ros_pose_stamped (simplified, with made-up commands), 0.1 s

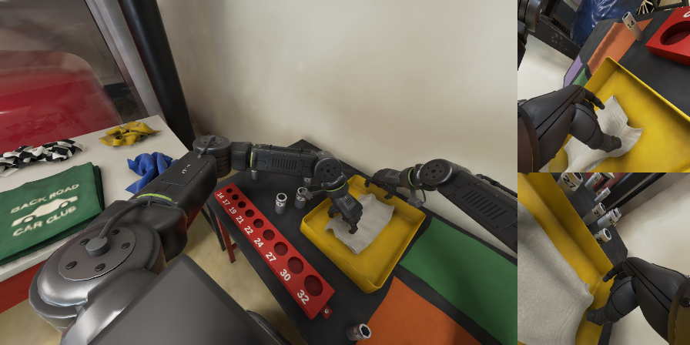R 684 -54 70, 25 -6 -97, 26 97 1, 37, tips 12 5 104, 12 73 105, 6 37 62, -9 34 55, -18 33 50. L 487 8 65, 17 -5 -98, 26 97 -1, 37, tips 12 -5 105, 13 -73 105, 5 -36 62, -8 -34 55, -18 -32 50. Base. Head 36 44. Camera 121 49 538, 58 43 -69, 59 -81 0
right_pose: {position: {x: 0.6842, y: -0.0535, z: 0.0701}, orientation: {x: 0.131, y: 0.983, z: -0.015, w: 0.130}}
right_gripper: {position: 0.0372}
right_thumb: {thumb_x: 0.0119, thumb_y: 0.0052, thumb_z: 0.1043}
right_index: {index_x: 0.0125, index_y: 0.0730, index_z: 0.1052}
right_middle: {middle_x: 0.0057, middle_y: 0.0370, middle_z: 0.0625}
right_ring: {ring_x: -0.0085, ring_y: 0.0342, ring_z: 0.0551}
right_little: {little_x: -0.0177, little_y: 0.0328, little_z: 0.0500}
left_pose: {position: {x: 0.4867, y: 0.0084, z: 0.0652}, orientation: {x: 0.128, y: 0.988, z: -0.014, w: 0.088}}
left_gripper: {position: 0.0369}
left_thumb: {thumb_x: 0.0124, thumb_y: -0.0052, thumb_z: 0.1047}
left_index: {index_x: 0.0127, index_y: -0.0730, index_z: 0.1054}
left_middle: {middle_x: 0.0053, middle_y: -0.0364, middle_z: 0.0622}
left_ring: {ring_x: -0.0082, ring_y: -0.0337, ring_z: 0.0554}
left_little: {little_x: -0.0181, little_y: -0.0324, little_z: 0.0495}
base: {forward: 0.0000, left: 0.0000, turn_left: 0.000}
head: {pan: 0.631, tilt: 0.762}

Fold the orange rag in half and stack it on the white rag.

right_pose: {position: {x: 0.6829, y: -0.0529, z: 0.0761}, orientation: {x: 0.130, y: 0.983, z: -0.014, w: 0.129}}
right_gripper: {position: 0.0379}
right_thumb: {thumb_x: 0.0121, thumb_y: 0.0048, thumb_z: 0.1043}
right_index: {index_x: 0.0126, index_y: 0.0727, index_z: 0.1052}
right_middle: {middle_x: 0.0057, middle_y: 0.0364, middle_z: 0.0623}
right_ring: {ring_x: -0.0086, ring_y: 0.0342, ring_z: 0.0551}
right_little: {little_x: -0.0173, little_y: 0.0328, little_z: 0.0498}
left_pose: {position: {x: 0.4867, y: 0.0082, z: 0.0704}, orientation: {x: 0.128, y: 0.988, z: -0.014, w: 0.087}}
left_gripper: {position: 0.0368}
left_thumb: {thumb_x: 0.0125, thumb_y: -0.0052, thumb_z: 0.1047}
left_index: {index_x: 0.0128, index_y: -0.0730, index_z: 0.1054}
left_middle: {middle_x: 0.0053, middle_y: -0.0364, middle_z: 0.0623}
left_ring: {ring_x: -0.0082, ring_y: -0.0338, ring_z: 0.0556}
left_little: {little_x: -0.0176, little_y: -0.0324, little_z: 0.0493}
